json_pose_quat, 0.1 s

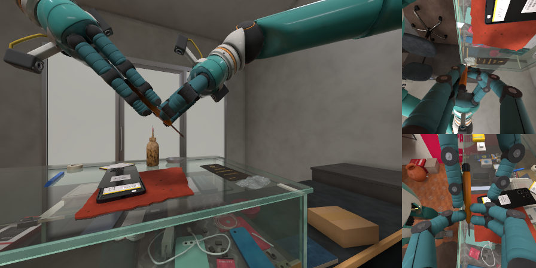R 417 -56 136, 1 72 -69, 100 -1 0, 5, tips 0 -13 129, 12 10 131, -12 10 130. L 425 -28 167, -4 -69 -72, 100 -3 -3, 33, tips 0 31 150, 12 -16 156, -12 -23 158. Base. Head -22 0. Camera 191 -34 113, 92 -38 0, -38 -92 0
{"right": {"position": [0.417, -0.056, 0.136], "rotation": [0.274, -0.655, -0.646, -0.280], "gripper": 0.005, "thumb": [0.000, -0.013, 0.129], "index": [0.012, 0.010, 0.131], "middle": [-0.012, 0.010, 0.130]}, "left": {"position": [0.425, -0.028, 0.167], "rotation": [0.251, 0.661, 0.651, -0.277], "gripper": 0.033, "thumb": [0.000, 0.031, 0.150], "index": [0.012, -0.016, 0.156], "middle": [-0.012, -0.023, 0.158]}, "base": [0.000, 0.000, 0.000], "head": [-0.391, 0.001]}

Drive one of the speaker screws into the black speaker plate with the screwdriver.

{"right": {"position": [0.417, -0.056, 0.137], "gripper": 0.000, "thumb": [0.000, -0.005, 0.125], "index": [0.012, 0.003, 0.127], "middle": [-0.012, 0.004, 0.127]}, "left": {"position": [0.424, -0.028, 0.166], "gripper": 0.028, "thumb": [0.000, 0.026, 0.148]}}
